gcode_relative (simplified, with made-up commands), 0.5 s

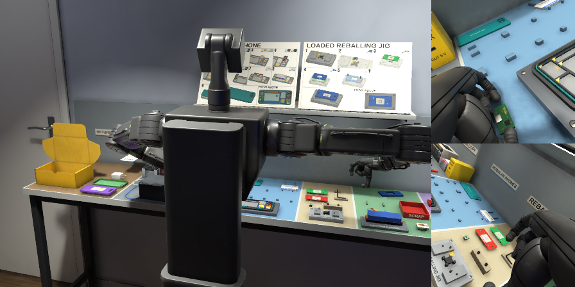R 384 -421 171, 14 30 -94, 81 51 29, 39, tips 13 4 96, 13 75 97, 5 37 62, -8 34 56, -18 33 50. L 430 105 0, -3 -37 -93, -100 9 0, 24, tips 13 -14 90, 13 -65 91, 5 -37 62, -8 -34 56, -17 -33 50. Base. Camera -1007 -287 667, 93 26 -26, 27 -96 0

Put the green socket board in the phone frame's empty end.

T1 G91 G1 X0.0 Y0.0 Z0.0 A0.0 B0.0 C0.0 S39.1
T2 G91 G1 X-0.4 Y1.6 Z-0.1 A0.0 B0.0 C0.0 S17.5
T2 M100 (thumb) 1.0 -4.5 0.0
T2 M100 (index) 1.0 5.3 -0.2
